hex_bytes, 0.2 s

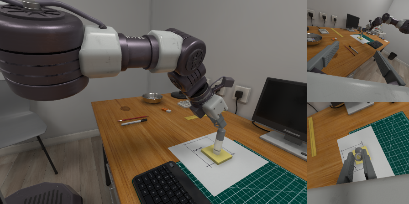R 228 217 411, 63 74 23, 35 0 -94, 22. L -368 142 757, 92 7 -37, -37 -5 -93, 104. Camera 348, 1 34 94, 100 -4 0

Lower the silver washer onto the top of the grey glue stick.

83C802866800800800E1B800800800800800800000
